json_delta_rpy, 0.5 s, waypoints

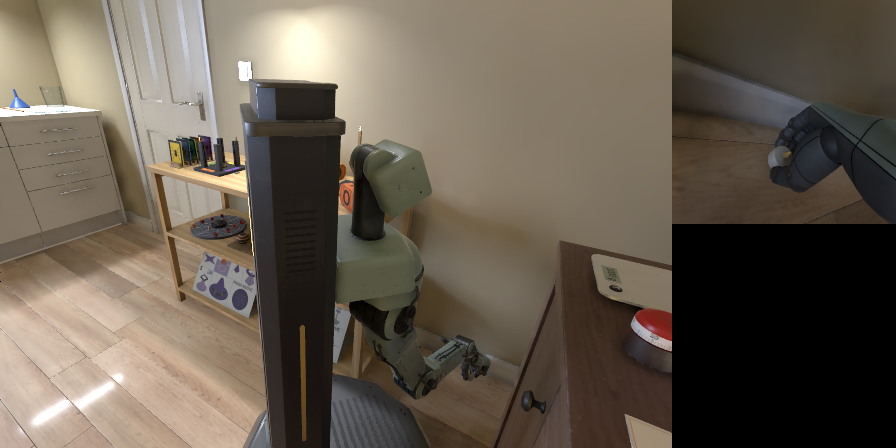R 667 267 51, 0 0 -100, 98 20 0, 29, tips 19 30 149, 31 79 150, 8 79 150, -13 50 69. Base. Camera -188 -511 1185, 27 87 -42, 96 -28 3

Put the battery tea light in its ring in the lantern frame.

{"arm": {"position": {"x": -24.2, "y": -5.0, "z": 80.4}, "rotation": {"roll": 1.2, "pitch": -5.0, "yaw": 1.8}, "grip": 0.12, "thumb": {"thumb_x": 2.2, "thumb_y": 17.2, "thumb_z": -4.0}, "index": {"index_x": -1.3, "index_y": -9.3, "index_z": -2.4}, "middle": {"middle_x": -0.2, "middle_y": -6.6, "middle_z": -2.1}, "ring": {"ring_x": -1.0, "ring_y": 1.0, "ring_z": -1.8}}, "base": {"forward": -0.3, "left": 0.0, "turn_left": 0.0}}
